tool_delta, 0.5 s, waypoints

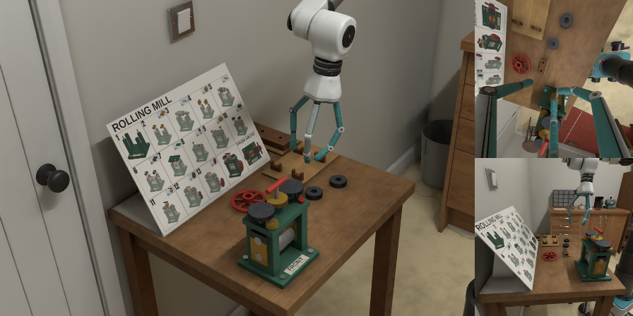R 122 778 1211, -17 98 -9, 60 3 -80, 46, tips 0 -57 200, 14 8 199, -14 8 199. Base. Camera 972, -3 54 84, 100 6 0

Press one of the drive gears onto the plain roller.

R613457576503483521499t500500500i500500500m500500500 B500500500
